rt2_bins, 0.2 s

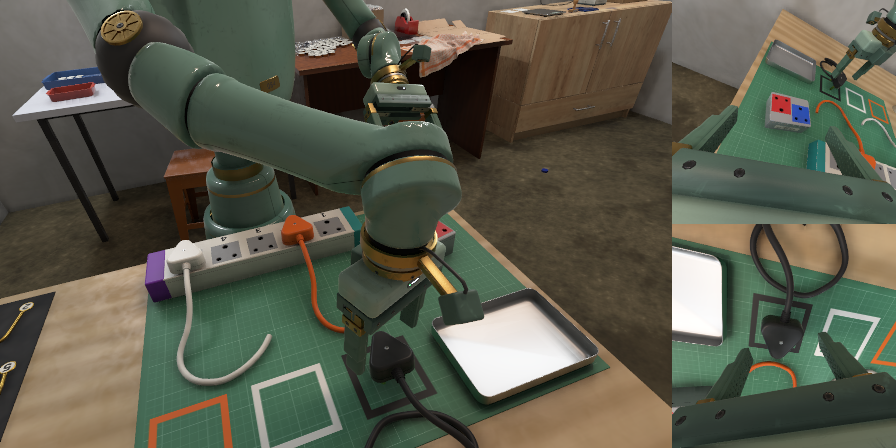R 570 -356 855, -6 -3 -100, -28 -96 5, 82. L 468 -16 930, 60 -58 -56, -58 -79 20, 110. Camera 681 -611 1218, -44 68 -59, 86 51 -6

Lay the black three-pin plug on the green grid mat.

0 118 130 157 128 128 128 65 128 128 128 128 128 128 0
